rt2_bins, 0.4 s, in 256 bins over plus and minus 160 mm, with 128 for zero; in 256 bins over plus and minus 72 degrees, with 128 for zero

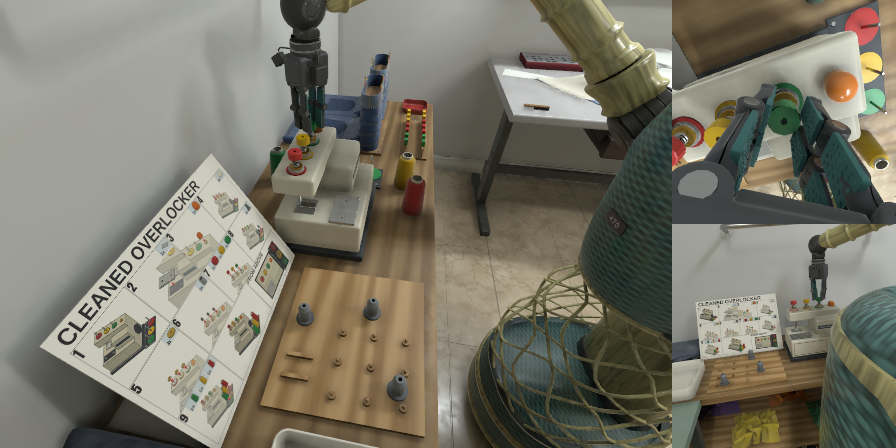R 850 -196 247, 0 0 -100, -69 -72 0, 27. Base. Camera 750 582 617, 4 -75 -66, -100 -5 0

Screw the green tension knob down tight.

0 128 128 128 128 128 46 208 128 128 128
